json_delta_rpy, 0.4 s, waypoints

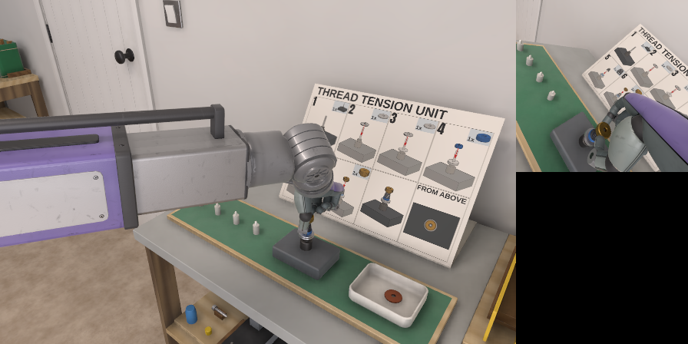R 694 -139 97, -1 1 -100, 88 47 -1, 3, tips 18 30 104, 18 65 105, 7 31 74, -8 28 68, -17 30 58. Base. Camera 239 -523 531, 58 66 -48, 74 -67 -3

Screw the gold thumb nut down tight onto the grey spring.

{"arm": {"position": {"x": -2.4, "y": 0.1, "z": 0.1}, "rotation": {"roll": -0.4, "pitch": -0.7, "yaw": -54.3}, "grip": 0.00, "thumb": {"thumb_x": 0.6, "thumb_y": 4.9, "thumb_z": -2.1}, "index": {"index_x": 1.0, "index_y": -6.6, "index_z": -3.1}, "middle": {"middle_x": 0.0, "middle_y": 1.3, "middle_z": -3.0}, "ring": {"ring_x": 0.0, "ring_y": 0.0, "ring_z": -4.0}, "little": {"little_x": 0.4, "little_y": 0.1, "little_z": -0.8}}, "base": {"forward": -0.1, "left": 0.0, "turn_left": 0.0}}
